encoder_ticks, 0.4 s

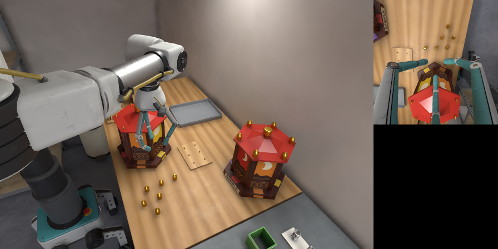R joints 102 77 -107 112 -90 83 65, 413 -344 193, 1 0 -100, -87 50 0, 48, tips 0 -30 200, 26 15 199, -26 15 199. Torso joints 443. Camera 254 -837 674, 38 68 -63, 88 -48 1
3208,2920,827,3325,1022,2994,2790,48,0,-30,200,26,15,199,-26,15,199,443

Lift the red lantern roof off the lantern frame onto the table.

3292,2819,866,3351,1113,3078,2912,48,0,-30,199,26,14,199,-26,15,199,444
